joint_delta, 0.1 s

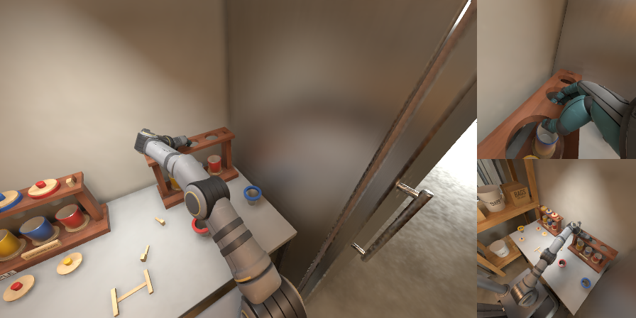R joints -1 56 22 40 107 -75 -54, 710 -39 245, 55 -14 -82, -2 -99 15, 29, tips 13 18 104, 20 59 106, 6 59 106. Torso joints 586. Base. Camera 13 112 710, 66 -42 -62, -54 -84 0

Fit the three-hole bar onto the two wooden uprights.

R499502498509496504511485t500521495i499488496m500490496 B500500500
